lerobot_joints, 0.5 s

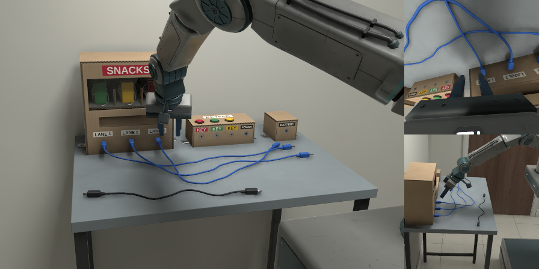R joints -47 64 -38 73 24 28 30, 733 262 70, 49 -11 -87, 24 97 0, 32. Torso joints 566. Camera -286 461 441, 90 -26 -34, -26 -96 3
{"j1.pos": -47.4, "j2.pos": 64.5, "j3.pos": -37.8, "j4.pos": 72.6, "j5.pos": 24.5, "j6.pos": 28.5, "j7.pos": 29.7, "grip.pos": 29, "t1.pos": 565.9}

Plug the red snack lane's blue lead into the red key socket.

{"j1.pos": -41.8, "j2.pos": 62.2, "j3.pos": -41.2, "j4.pos": 82.6, "j5.pos": 27.8, "j6.pos": 25.4, "j7.pos": 31.3, "grip.pos": 29, "t1.pos": 566.6}
